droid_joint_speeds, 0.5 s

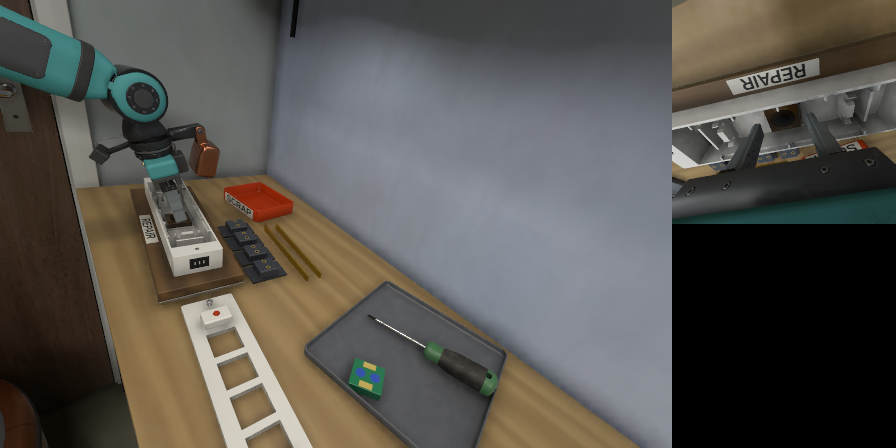R joints -24 -9 119 -3 56 13, 557 204 69, 24 5 -97, -21 98 0, 60. Camera 584 -435 389, 43 78 -45, 90 -39 19

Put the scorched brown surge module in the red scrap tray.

[0.00, 0.01, 0.03, 0.00, -0.04, 0.00, 0.46]
